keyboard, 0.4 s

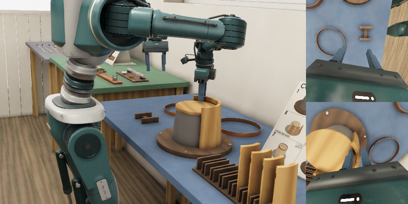R 207 364 1371, 2 100 8, 34 -9 94, 23. L 27 307 1617, 7 97 -24, -97 1 -25, 61. Base. Camera 1330, 1 28 96, 100 -4 0

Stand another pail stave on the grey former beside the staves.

R> d3 r35 s20 e6 z4
